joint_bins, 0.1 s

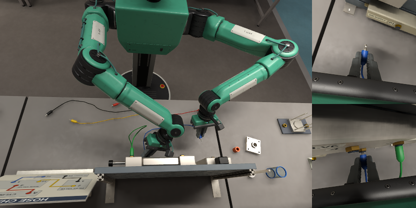R joints 106 -3 -122 75 -99 87 -111, 694 -12 138, 42 -50 -76, 0 -83 55, 13. L joints 110 50 -118 117 -110 68 -98, 597 256 138, 42 7 -90, 17 -98 0, 13. Torso joints 587. Base. Camera 828 -72 939, -44 13 -89, 3 99 13

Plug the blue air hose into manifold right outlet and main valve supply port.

127 128 127 126 126 126 127 0 128 128 128 127 128 128 128 0 128 128 128 128
